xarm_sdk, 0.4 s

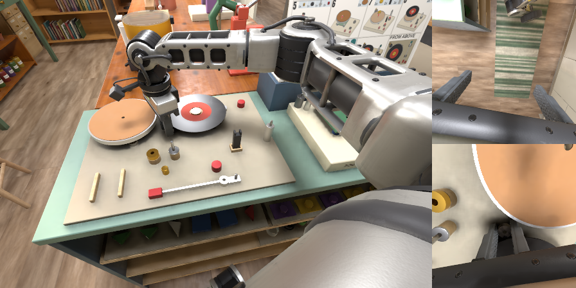R 515 -136 23, 0 0 -100, 100 3 0, 23. L 290 350 209, -1 0 -100, -87 50 0, 110. Base. Head -32 48. Camera 107 -42 396, 57 -35 -74, -53 -85 0
right.set_servo_cartesian([514.6, -136.3, 23.0, -179.9, 0.0, 91.7])
right.set_gripper_position(178)
left.set_servo_cartesian([289.6, 350.0, 209.0, 179.8, -0.3, -120.0])
left.set_gripper_position(850)
base.move(0.0, 0.0, 0.0)
head.move(-32.0, 47.9)

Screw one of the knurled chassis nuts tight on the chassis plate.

right.set_servo_cartesian([514.0, -132.4, 24.0, -179.9, 0.0, 91.7])
right.set_gripper_position(0)
head.move(-31.8, 47.9)
